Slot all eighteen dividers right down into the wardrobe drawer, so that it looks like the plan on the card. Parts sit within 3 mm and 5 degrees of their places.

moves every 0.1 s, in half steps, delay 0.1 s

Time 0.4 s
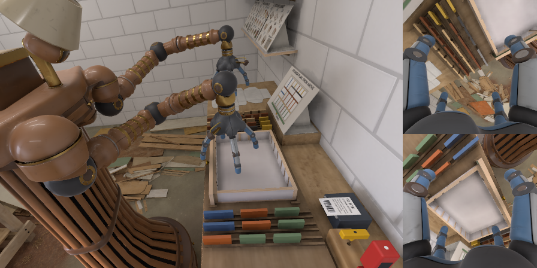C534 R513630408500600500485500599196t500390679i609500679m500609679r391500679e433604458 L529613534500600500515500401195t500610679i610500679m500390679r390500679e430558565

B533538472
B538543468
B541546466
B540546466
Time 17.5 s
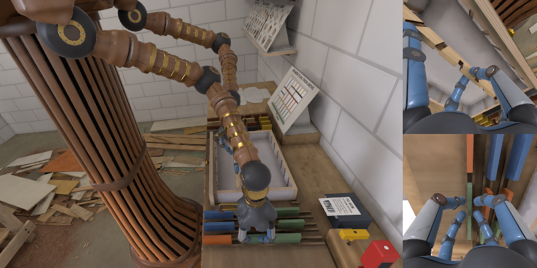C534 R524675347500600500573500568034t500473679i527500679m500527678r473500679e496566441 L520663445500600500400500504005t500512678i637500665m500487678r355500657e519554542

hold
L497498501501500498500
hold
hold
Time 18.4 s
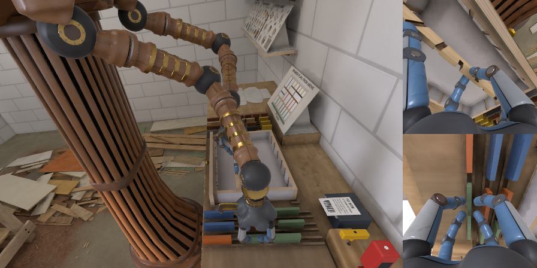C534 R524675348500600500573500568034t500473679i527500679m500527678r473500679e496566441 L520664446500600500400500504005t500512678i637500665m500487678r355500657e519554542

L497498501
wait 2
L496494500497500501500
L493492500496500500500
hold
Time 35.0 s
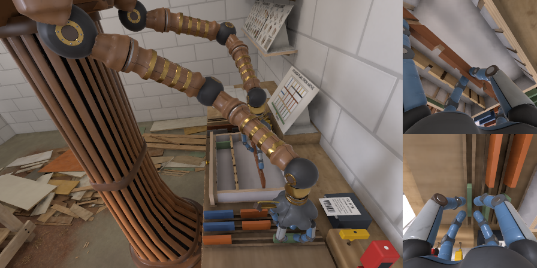C534 R554675346500600500574500567034t500473679i527500679m500527679r473500679e498573429 L548665449500600500600500496005t500511678i645500658m500487679r357500660e526542536

L498508499e501504491
L498506499e501502491
Le500502496
hold
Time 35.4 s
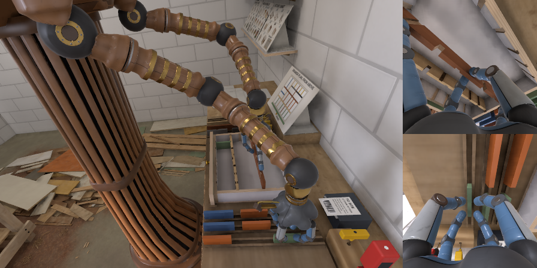C534 R554675346500600500574500567034t500473679i527500679m500527679r473500679e498573429 L548667448500600500600500496005t500511678i645500658m500487679r357500660e526543535

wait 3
L497498501
hold
L496498502
hold
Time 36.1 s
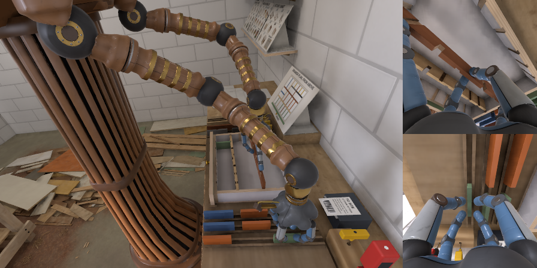C534 R554675346500600500574500567034t500473679i527500679m500527679r473500679e498573429 L548668449500600500600500496005t500511678i645500658m500487679r357500660e526543535

hold
hold
R498516499 L499510502
R498532499t500503500i497500500m500498500r502500500 L500524500
R497538501t500505500i495500500m500496500r504500500e499510478 L499532502
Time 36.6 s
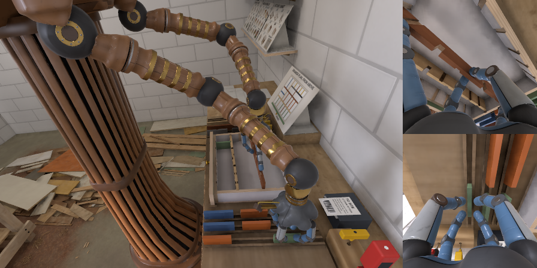C534 R554676346500600500574500567034t500473679i527500679m500527679r473500679e497573428 L548668449500600500600500496005t500511678i646500657m500487679r357500661e525543535

R497532501t500505500i495500500m500496500r504500500e500508481 L501532503
R497518501t500505500i494500500m500495500r505500500e501506487 L498530503
Rt500505500i494500500m500495500r505500500 L500530504
Rt500505500i497500500m500495500r505500500 L501522503
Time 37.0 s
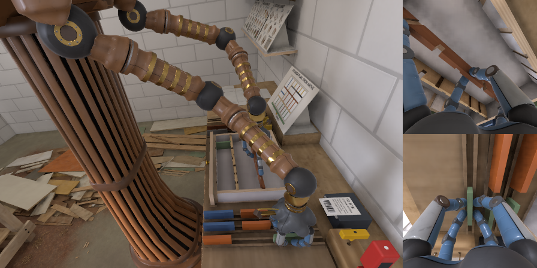C534 R554683346499600500574500567025t500479679i522500679m500523679r477500679e497575425 L548676448500600500600500496005t500511678i646500657m500487679r358500661e524548532

Rt500500499i500500499m500498500r505500500 L500518504t500479486i495500504m499534475r505500504
Rt500503498i493499497m500496498r504500498 L500512504t500493496i498500502m500513493r503500502
R497496501t500506496i488499494m499491495r507501495 Lt500501500i500500501m500499500r500501500
R497476501t500509495i485499492m499488493r510501493 Lt500501500i501500500r500500501
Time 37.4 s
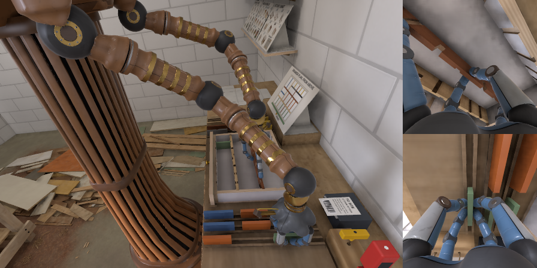C534 R554683346500600500574500567021t500480679i521501680m501520679r481499679e497575426 L548680448500600500600500496006t500512678i645500657m500486679r357500661e523551531

R499450502i487498493r510502494 L499498502t500501499m500499499r499500500
R499428502i490495495m498491496r508503496e515472518 L499478502t500502499i499500500m500499499
R495418504t500507497i491493496m497493497e514468523 L498454508t500506500i501500499m501496499r502500501
R486422527m496493496r507505496e503470542 L493442526500494500500t500507500i502500498m501494499r499500499
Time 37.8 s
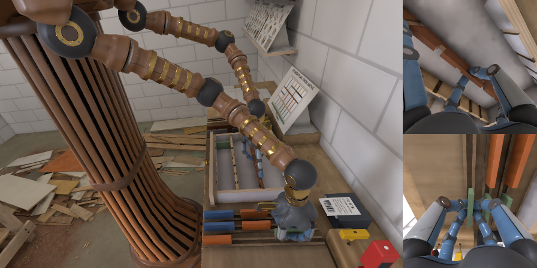C534 R554674346500600500574500567015t500483678i516504678m502517677r483497677e498572429 L548678449500600500600500496011t500514678i646500657m499483679r357500660e523550533

R473436552e488476558 L487444548500486500500t500505501m500495500r496500497
R465456577i490492495e470484573 L484458568500476500500i502500498m500498501r495500496e490472566
R458478592e456490576 L484476577499468502500t500501501r495500496e482484568
R456492600i490491494m495493496r507506496e448492578 L483492578499466502500
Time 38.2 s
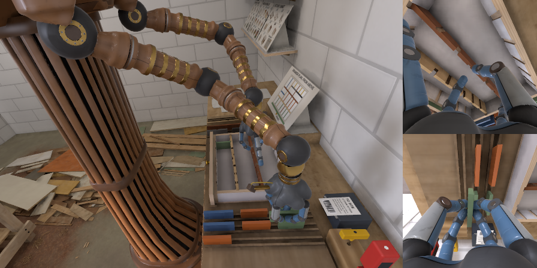C534 R549660356501600500574500567015t500483678i516503678m502517677r483498677e494567443 L546667458501600499600499506023t500521679i646500658m500478679r357500660e523542545

R455498601e444490576 L484498579502464501500
R456500600e441488574 L484500577502464501500
R454502599e439486570 L485498575502466501500r498500498
R454502599i490491495m494493497r507507497e438482568 L484498577502466501500
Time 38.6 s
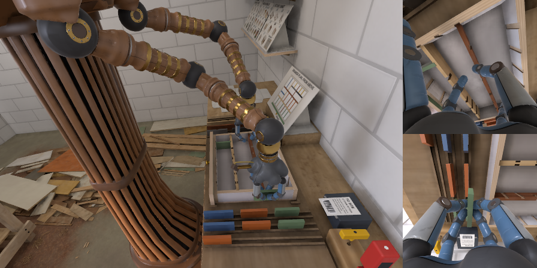C534 R540659378501600500574500567015t500482678i516503678m502517677r483498677e481565461 L543666476501600499594500533023t500521679i644500659m500479679r356500659e516541561

R455500597e437478562 L484498577500464500500
R454500599e434476558 L484498577500464500500r497500497
R454500599e432474557 L484500577502464501500
R455500597m493493496r508508496e431474552 L484500577502466501500
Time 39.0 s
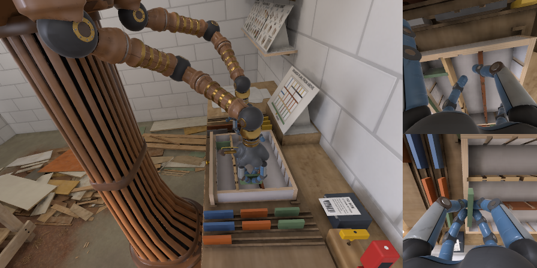C534 R531659400501600500574500567015t500483678i516503678m502517677r483498677e465560476 L540666493501600499582500557023t500521679i644500659m500479679r356500660e507541576

R457498598e431470547 L484498577500466500500
R455500597e432468543 L484498577500464500500
R455500597e431466540 L482498576502464501500
R455498597e432466536 L484498577502466501500
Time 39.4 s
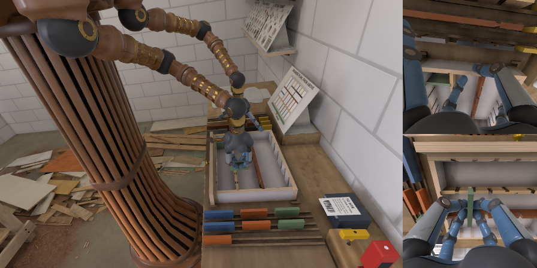C534 R521659422500600500574500567015t500483678i516503678m502517677r483498677e448554488 L537666511501600499563500577023t500521679i644500659m500479679r357500660e495541590

R456500595e432466531 L485498575500466500500
R459504590e438470525 L485500575500464500500
R463510580e449476518 L484500577502464501500
R474522554 L484500577502466501500
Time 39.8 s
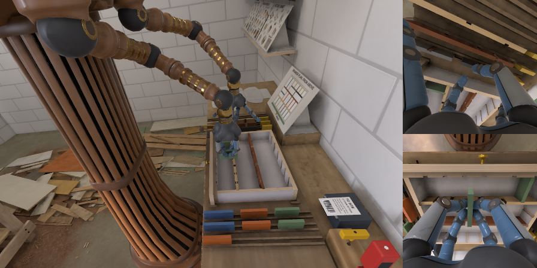C534 R512660443500600500574500567015t500483678i516503678m502517677r483498677e432547495 L534666528501600499540501591023t500521679i644500659m500479679r357500660e482540600

R486530527502498501500 L485500575500466500500
R494520506 L484510572500464500500
R496506500 L485520563502468501500
Rt501508496m492492496 L489532540502480501500
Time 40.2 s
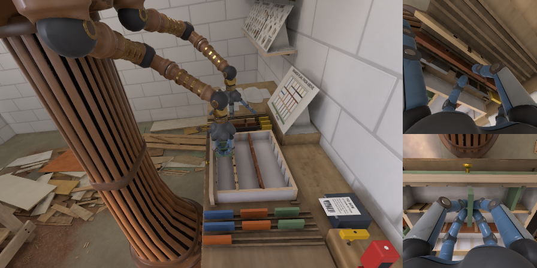C534 R508665451500600500573500568015t500483678i516503678m502517677r483498677e427547495 L531667545500600499514501599023t500521679i644500659m500479679r357500660e469540608

L494534517500492500500
L498522503
R499498497
hold
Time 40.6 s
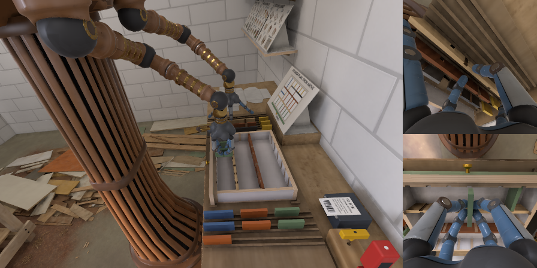C534 R508665451500600500573500568015t500483678i516503678m501517678r483498678e427547495 L529674551500600499505501600023t500521679i644500659m500479679r357500660e465545608

hold
hold
hold
R498500496500498500500
R497502493499494502500 L498498499
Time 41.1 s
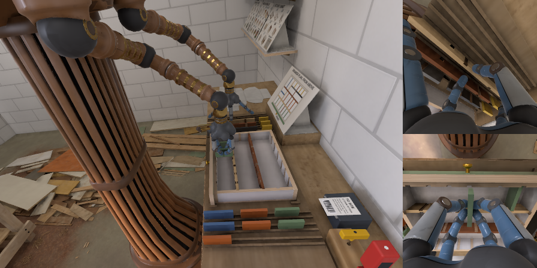C534 R508665451500600500573500568015t500483678i516503678m501517678r483498678e427547495 L529674551500600499505501600023t500521679i644500659m500479679r357500660e465545608

R497506493
R496508495
R497510498502498501500
R498510499
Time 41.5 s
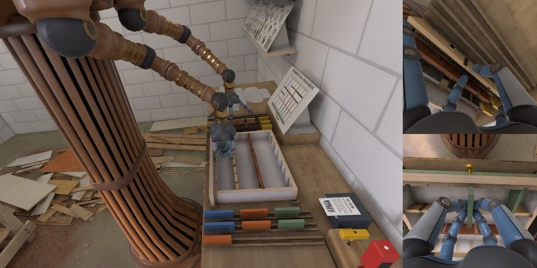C534 R508666450499600500572501570015t500483678i516503678m501517678r483498678e427548495 L529674551500600499505501600023t500521679i644500659m500479679r357500660e465544608

R498510499
R497510498
R498510496
R498510496
